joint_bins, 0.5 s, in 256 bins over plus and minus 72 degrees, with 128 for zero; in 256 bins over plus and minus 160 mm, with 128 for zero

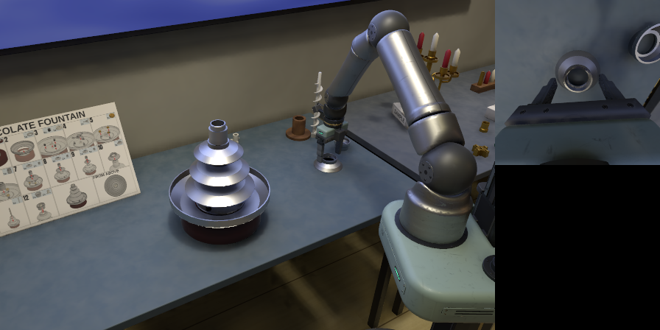R joints 74 51 0 96 0 34 -23, 192 -529 44, 0 0 -100, -78 -63 0, 82. Torso joints 504. Base. Camera 476 828 874, 0 -84 -54, -100 -1 1

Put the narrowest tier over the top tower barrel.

129 130 128 128 128 127 127 191 128 128 128 128
